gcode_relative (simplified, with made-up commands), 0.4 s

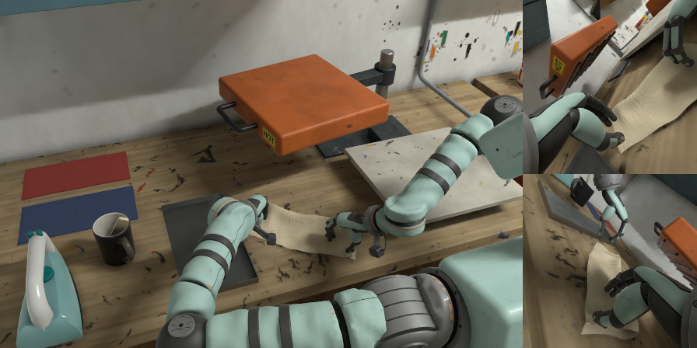R 424 142 19, 16 9 -98, 85 49 19, 36, tips 13 15 105, 18 64 105, 3 64 105. L 521 302 48, 26 -18 -95, -78 54 -32, 20, tips 12 -23 104, 18 -56 105, 4 -56 105. Camera -271 556 832, 75 -24 -61, -32 -95 -1

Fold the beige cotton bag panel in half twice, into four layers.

T1 G91 G1 X0.0 Y-0.1 Z0.0 A0.0 B0.0 C0.0 S37.4
T2 G91 G1 X-2.3 Y-1.4 Z8.3 A2.5 B3.5 C0.1 S20.8
